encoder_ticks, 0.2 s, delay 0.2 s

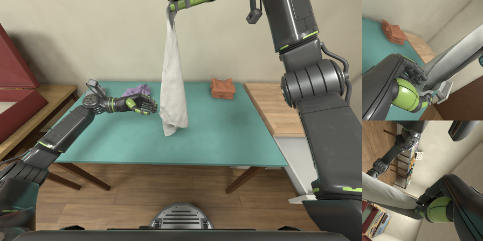R joints 98 15 -42 58 139 -94 -122, 464 16 1347, 19 93 -31, -98 21 1, 0, tips 17 43 125, 20 53 126, 4 46 125, -12 47 122, -27 49 109. L joints 42 49 -38 91 136 -62 12, 458 123 1042, -52 -84 -14, -85 52 1, 26, tips 15 -26 124, 21 -68 125, 4 -67 125, -12 -68 122, -28 -70 109. Torso joints 403. Base. Head 0 48. Camera 102 1 1370, 67 0 -74, 0 -100 0
3163,2223,1572,2708,3630,977,659,0,17,43,125,20,53,126,4,46,125,-12,47,122,-27,49,109,2530,2602,1615,3081,3597,1347,2186,26,15,-26,124,21,-68,125,4,-67,125,-12,-68,122,-28,-70,109,403,0,0,2048,2050,2593

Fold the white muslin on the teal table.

3163,2223,1572,2708,3630,977,658,0,17,62,117,20,41,121,5,42,123,-12,48,122,-27,50,109,2514,2603,1610,3126,3582,1385,2202,27,15,-26,124,21,-68,125,4,-67,125,-12,-68,122,-28,-70,109,403,0,0,2048,2051,2593
